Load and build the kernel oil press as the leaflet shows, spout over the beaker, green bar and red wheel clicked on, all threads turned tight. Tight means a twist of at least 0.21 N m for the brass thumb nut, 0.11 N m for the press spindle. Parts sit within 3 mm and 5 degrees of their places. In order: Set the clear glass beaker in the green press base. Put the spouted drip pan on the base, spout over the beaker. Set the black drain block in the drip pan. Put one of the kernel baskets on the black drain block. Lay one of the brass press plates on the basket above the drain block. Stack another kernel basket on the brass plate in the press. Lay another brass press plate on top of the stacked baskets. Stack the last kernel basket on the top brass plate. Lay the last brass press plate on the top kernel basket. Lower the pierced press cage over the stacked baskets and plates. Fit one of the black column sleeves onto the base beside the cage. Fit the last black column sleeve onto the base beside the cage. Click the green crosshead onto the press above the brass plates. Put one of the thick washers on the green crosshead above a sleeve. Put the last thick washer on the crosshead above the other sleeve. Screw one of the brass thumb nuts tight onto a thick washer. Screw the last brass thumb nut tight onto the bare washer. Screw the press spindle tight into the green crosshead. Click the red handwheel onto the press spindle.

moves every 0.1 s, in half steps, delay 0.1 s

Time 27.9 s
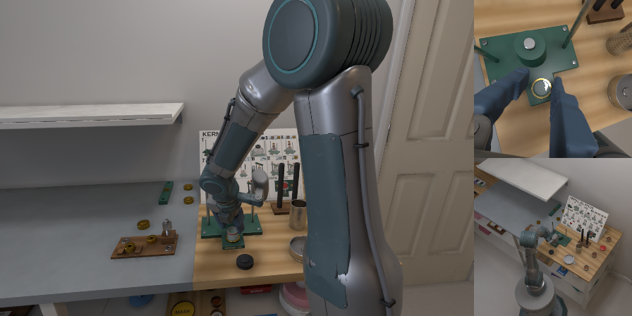C521 R503619408519589541592499460037e527494325

hold
hold
R504498500
R505498502
R505502502
R503506501
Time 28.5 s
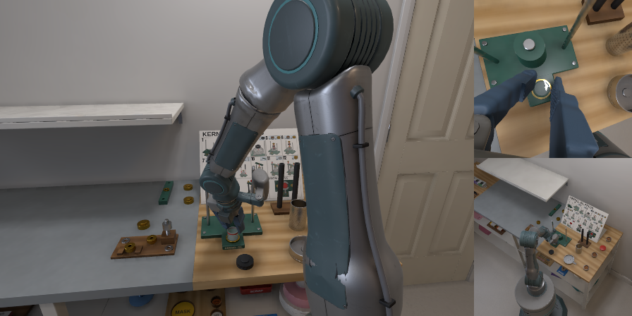C521 R503619409519589541592500460030e527494325

hold
hold
R504502498
R504500498499500498512
hold
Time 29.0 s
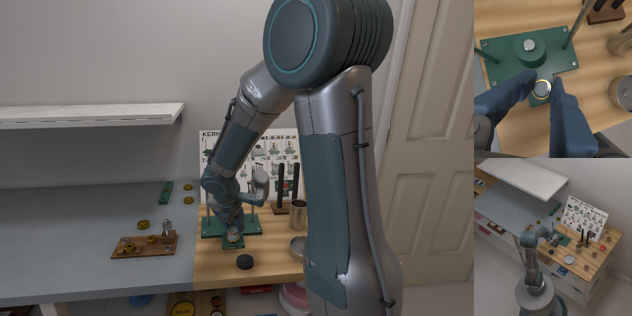C521 R503619409518589542592500460030e527494326

hold
hold
R501498497
R503496497
hold
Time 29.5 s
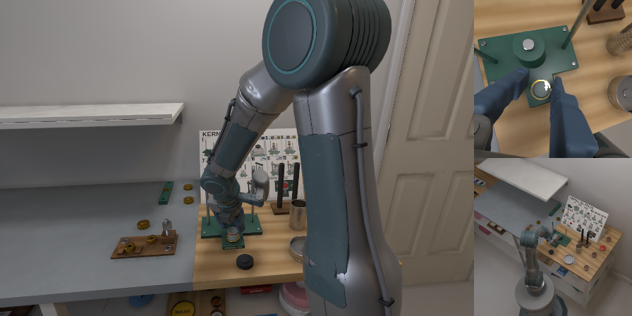C521 R503620409519589541592500460042e527494326

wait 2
R501500497
R501502497
R499502498
R500500500500500500488
R500498500
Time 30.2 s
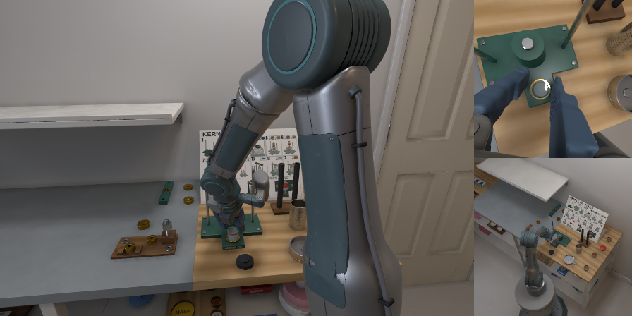C521 R503620409519589541592499460042e527494326

hold
hold
hold
R504498500
hold
R504502500
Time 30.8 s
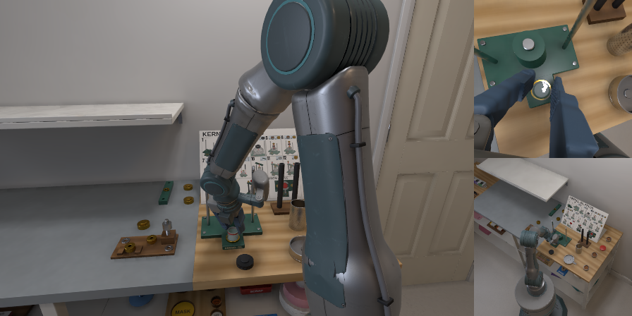C521 R503620409519589541592500460032e527494326

R504506500
hold
R506504498
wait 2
R506502498
R506500498501500497510
hold
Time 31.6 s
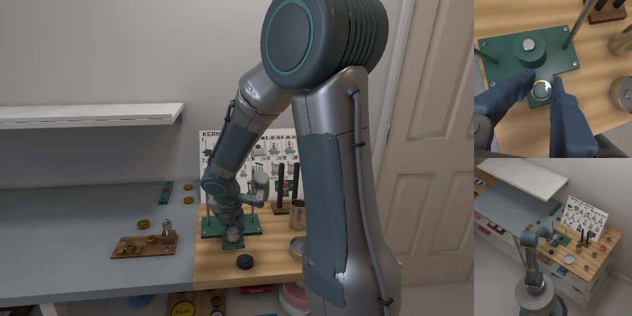C521 R503620409518589542592500460032e527494327

hold
hold
hold
R503496497
R505498498
hold
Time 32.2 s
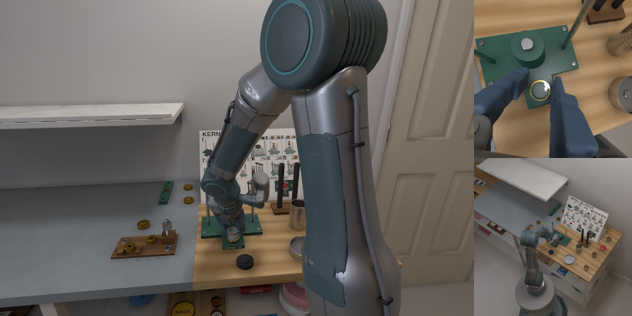C521 R504621409519589542592499460042e527494327

hold
hold
R501480497
R505466496498500501500
R524464489495502504500
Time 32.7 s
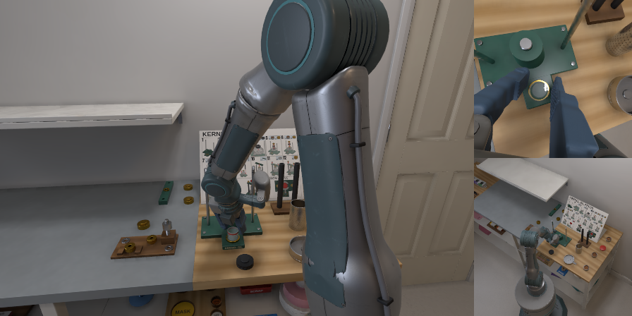C521 R504620409519589542592499460042e527494326

R549476482489504509474
R580480473481508515500
R602478464472512520500
R612480457464516524500
R611488456461516524500
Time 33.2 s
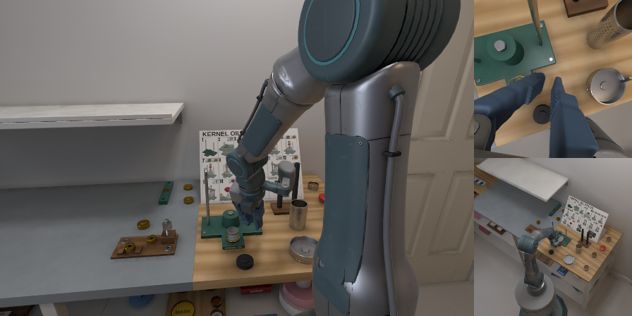C521 R519613404511595529589503455016e537492316

R609502452457516524500
R607514447458516525500
R607528450460514520500
R601534452463512516500
R583532460470510510500
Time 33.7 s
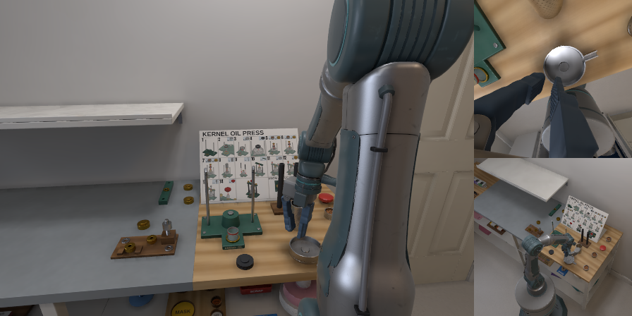C521 R547614393490599494581505441016e542492321

R560522471480506505500
R532512482
hold
R500500497497500497500
hold
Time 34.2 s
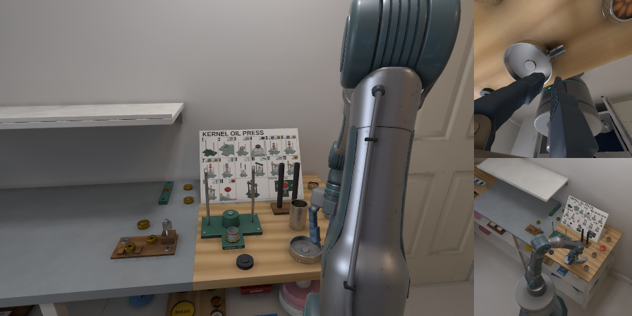C521 R560620387483597481578501437016e548495331

hold
hold
hold
R498498497
R496498498
hold
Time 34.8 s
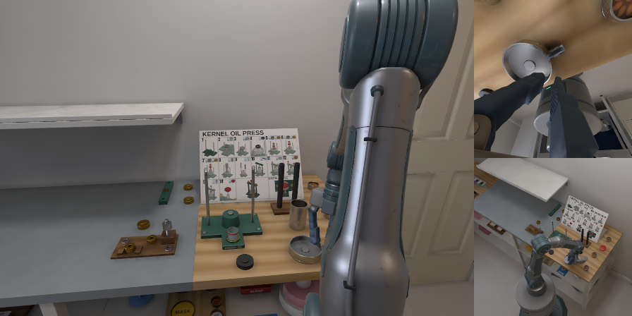C521 R560620387484597480578500437016e548495332

hold
hold
R500508503500494500500
R499520506500490500500
R499536506500492500500
R501542502
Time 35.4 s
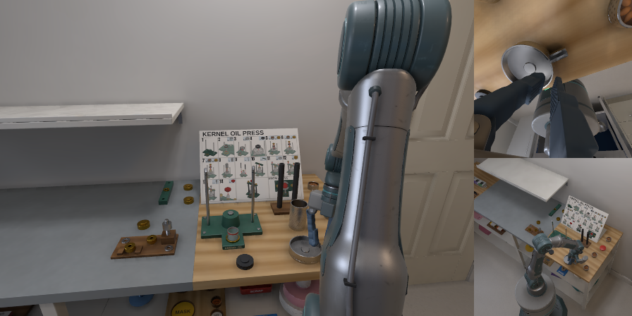C521 R560623388485596479581500441016e549496334

R499532498
R497516500
R496504501
R496500501502500499484
hold
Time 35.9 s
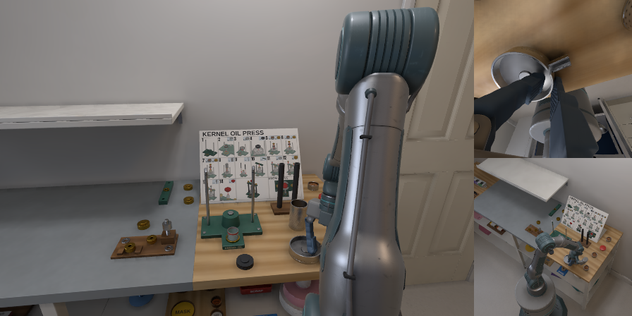C521 R559629388485596479581500441016e550497339

hold
hold
hold
hold
hold
R499498498501500502500
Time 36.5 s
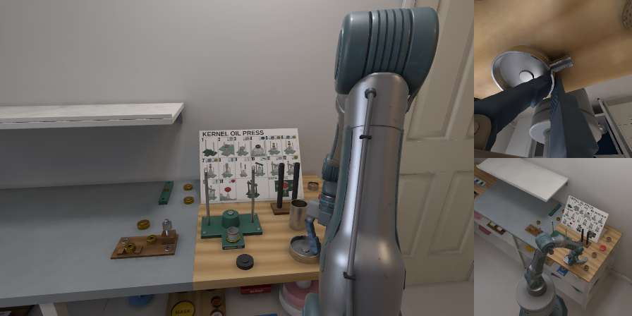C521 R559629388485597479581499441003e550497339

hold
hold
R499486498
R497472500500502500500
R485456503502510499500
